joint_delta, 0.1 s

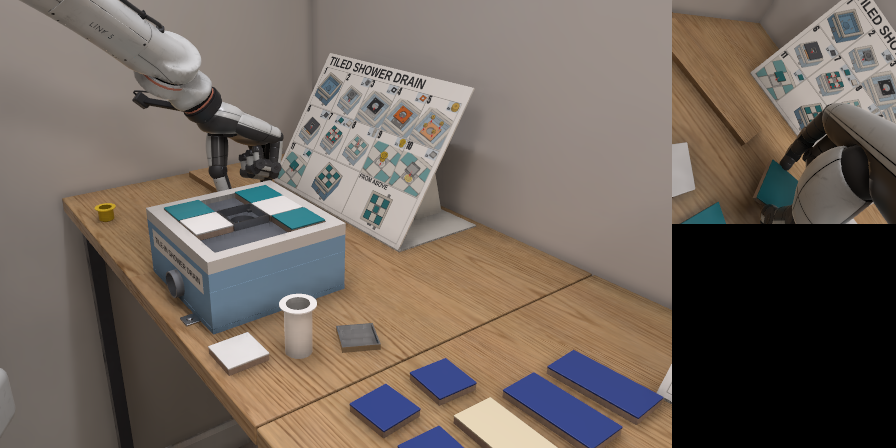R joints 29 22 102 -44 30 30, 610 -368 56, -11 -13 -99, 75 -66 0, 33, tips 21 29 176, 21 102 178, 9 63 90, -14 59 81, -31 59 73. Torso joints 458. Base. Camera -471 -483 492, 91 -4 -41, -3 -100 1

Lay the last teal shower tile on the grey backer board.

R500460469542587415486t501513498i501488498m500501499r500502499l501500500 B500500500
